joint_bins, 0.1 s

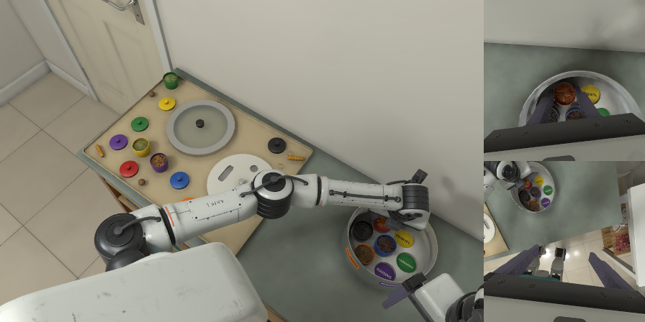R joints 119 31 -79 88 -64 115 -114, 416 -145 1155, 0 0 -100, 0 -100 0, 128. L joints 83 -1 -84 32 68 -83 72, 667 104 835, 19 14 -97, 61 -79 0, 53. Torso joints 316. Base. Camera 155 -80 1808, 22 48 -85, 89 -46 -3

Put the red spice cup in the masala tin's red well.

128 128 128 128 128 128 128 255 128 128 128 128 128 128 128 135 128 128 128 128
